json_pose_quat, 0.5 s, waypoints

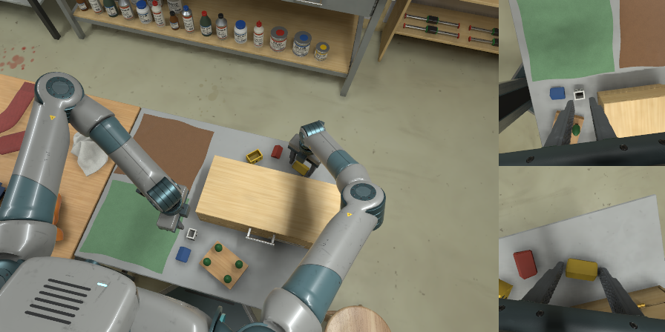R 712 -264 21, 0 0 -100, -40 -92 0, 74. L 364 74 163, 0 0 -100, 100 1 0, 31. Base. Camera 137 -209 1265, 39 10 -92, 26 -97 0
{"right": {"position": [0.712, -0.264, 0.021], "rotation": [0.001, -0.979, 0.205, 0.002], "gripper": 0.074}, "left": {"position": [0.364, 0.074, 0.163], "rotation": [0.001, 0.703, 0.711, 0.001], "gripper": 0.031}, "base": [0.000, 0.000, 0.000]}

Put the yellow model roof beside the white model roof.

{"right": {"position": [0.713, -0.264, 0.016], "rotation": [0.001, -0.979, 0.204, 0.001], "gripper": 0.070}, "left": {"position": [0.364, 0.073, 0.163]}}
